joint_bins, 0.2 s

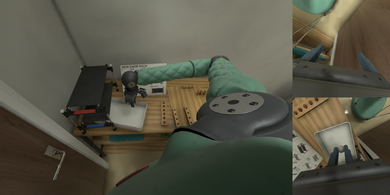R joints 50 63 -69 134 66 -91 31, 515 -259 1063, 0 0 -100, -60 80 0, 19. L joints -56 34 -15 121 -18 -34 38, 155 298 697, 49 -6 -87, 21 98 5, 110. Torso joints 900. Base. Head -38 50. Camera 114 -49 1655, 51 -40 -77, -62 -79 0

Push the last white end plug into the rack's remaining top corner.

138 109 129 125 134 114 121 0 128 128 128 128 128 128 128 255 128 128 128 128 128 128
